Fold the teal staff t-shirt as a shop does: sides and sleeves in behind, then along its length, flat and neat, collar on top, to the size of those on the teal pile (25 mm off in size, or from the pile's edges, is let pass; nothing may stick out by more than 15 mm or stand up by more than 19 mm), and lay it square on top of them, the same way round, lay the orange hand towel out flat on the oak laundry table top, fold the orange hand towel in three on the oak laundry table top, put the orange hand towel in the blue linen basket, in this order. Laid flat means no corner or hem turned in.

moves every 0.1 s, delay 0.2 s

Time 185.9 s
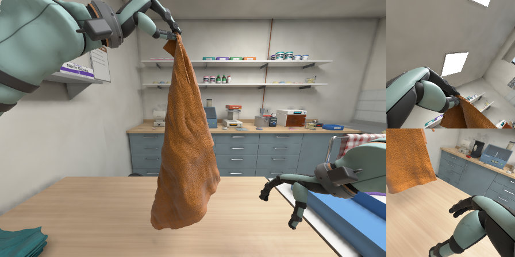C512 R549562316452586487479503598070t512498604i518581605m503581605e623532242 L488464331578529555477596483000t512465604i518456606m503453604e407525273 E500494

R496491507498496512500 L493500494501511499500
R495491507498496511500 L492500494501510499500
R495491507498496511500 L492499494501510498500
R494491507497496511500 L492498494501510498500
R494492507496496511500e496514518 L493499494500510499500
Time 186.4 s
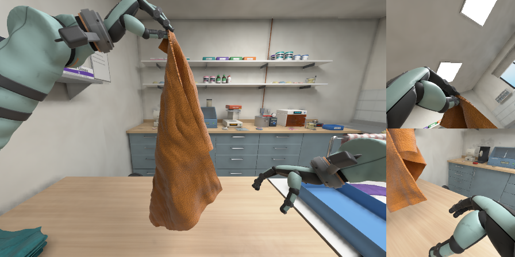C512 R546557320435573479471501596070t512498604i518581605m503581605e623535245 L485464328588526539476597489000t512465604i518456606m503453604e409533278 E500494

R493492506495495511500e497524521 L493499494500510499500
R493492506495495511500e496531522 L493499494500510498500e507503505
R493492507495496511500e494532522 L493499494500510498500e508506505
R492492506495496511500e492530521 L493499493501510499500e514506508
R492492506495496511500e490528521 L493499493501511499500e516506507
